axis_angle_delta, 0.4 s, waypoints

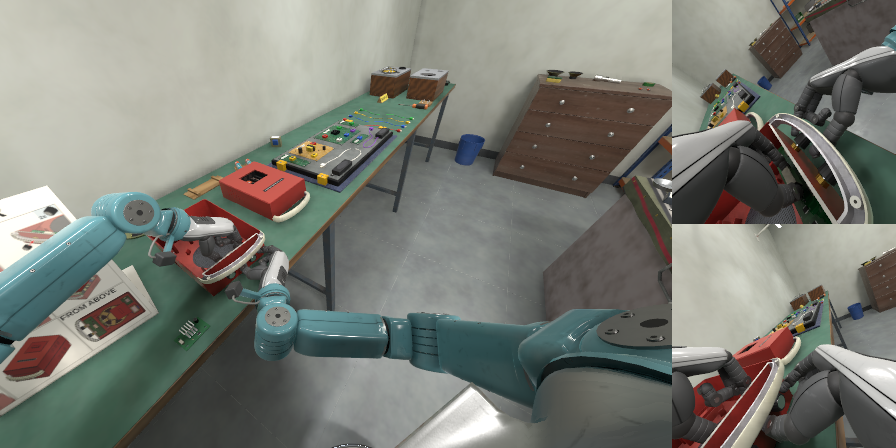R 586 -28 46, 83 45 -32, 48 -88 2, 21, tips 15 21 124, 15 73 126, 7 43 73. L 620 21 50, 1 0 -100, -37 93 0, 9, tips 16 -29 124, 15 -63 124, 6 -45 62. Base. Head -29 43. Camera 182 -39 483, 64 -35 -68, -48 -88 0

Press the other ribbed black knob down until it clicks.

right position: -0.3 -0.3 -0.2; rotation: 0.13 0.99 -0.04 0.2; gripper: 2.2; thumb: 0.0 0.0 0.0; middle: 0.0 0.0 0.1
left position: -0.2 0.0 -2.1; rotation: 0.02 0.87 -0.50 0.5; gripper: 0.0; thumb: 0.6 -4.5 -2.5; index: 0.9 4.1 -2.5; middle: 0.0 0.0 0.0
base: 0.0 0.0 0.0
